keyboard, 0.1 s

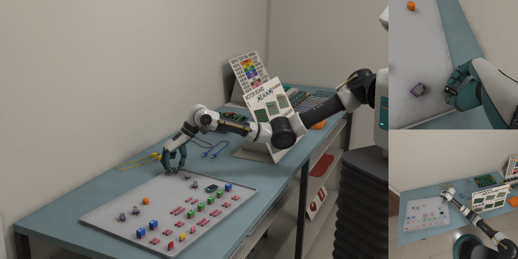R -73 695 1635, 0 100 0, -95 0 -32, 19, tips 15 30 124, 23 64 125, 6 64 125, -10 40 66, -21 39 59. Base. Camera 722, 0 31 95, 100 0 0

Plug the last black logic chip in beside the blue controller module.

> f1
